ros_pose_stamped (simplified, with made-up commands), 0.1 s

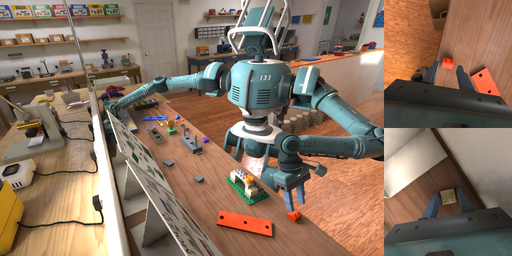R 456 -621 23, 30 25 -92, 65 -76 1, 43. L 430 281 59, 12 29 -95, 90 -44 -2, 43. Base. Camera 983 290 583, -72 -53 -45, -57 82 -6
right_pose: {position: {x: 0.4557, y: -0.6212, z: 0.0227}, orientation: {x: -0.920, y: -0.338, z: -0.186, w: 0.065}}
right_gripper: {position: 0.0430}
left_pose: {position: {x: 0.4302, y: 0.2815, z: 0.0591}, orientation: {x: -0.840, y: -0.520, z: -0.130, w: 0.090}}
left_gripper: {position: 0.0434}
base: {forward: 0.0000, left: 0.0000, turn_left: 0.000}

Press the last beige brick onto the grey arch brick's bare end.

right_gripper: {position: 0.0035}
left_pose: {position: {x: 0.4304, y: 0.2813, z: 0.0591}, orientation: {x: -0.840, y: -0.520, z: -0.130, w: 0.090}}
base: {forward: 0.0000, left: -0.0001, turn_left: 0.000}
